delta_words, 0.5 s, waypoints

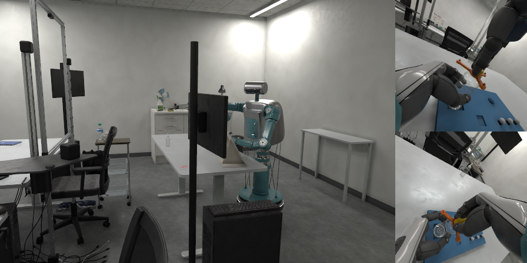R 172 498 2644, 0 100 0, -92 0 39, 12, tips 14 33 124, 24 56 125, 6 63 126. L 174 567 2645, -39 33 86, 91 0 41, 26, tips 15 -27 124, 24 -68 125, 6 -69 125. Base. Camera 626, 0 17 99, 100 -1 0

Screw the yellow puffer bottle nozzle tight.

R near 1 cw 10 close 12t503518494i498493498m500489496 L down 2 near 2 tipaway 0 close 15t500490498i499505499m500506498 B500500500
